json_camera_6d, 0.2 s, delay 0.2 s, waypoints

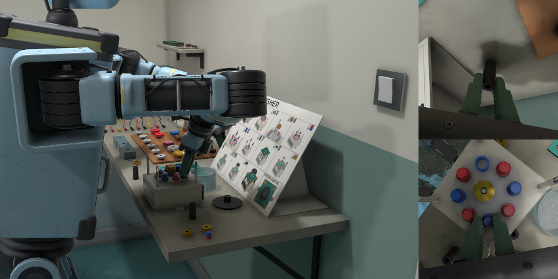R -69 88 1295, -33 87 36, 32 -25 91, 15. L 62 44 1652, 37 92 9, 41 -25 88, 17. Base. Camera 529, 1 -96 -27
{"right": {"position": [-0.069, 0.088, 1.295], "rotation": [-0.890, -0.413, 0.196, 0.318, -0.254, 0.913], "gripper": 0.015}, "left": {"position": [0.062, 0.044, 1.652], "rotation": [-0.835, 0.290, 0.468, 0.407, -0.249, 0.879], "gripper": 0.017}, "base": [0.000, 0.000, 0.000]}

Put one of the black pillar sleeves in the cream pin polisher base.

{"right": {"position": [-0.069, 0.082, 1.294], "rotation": [-0.890, -0.411, 0.196, 0.318, -0.253, 0.914], "gripper": 0.020}, "left": {"position": [0.045, -0.011, 1.642], "rotation": [-0.837, 0.293, 0.462, 0.398, -0.252, 0.882], "gripper": 0.014}, "base": [-0.001, 0.000, 0.000]}
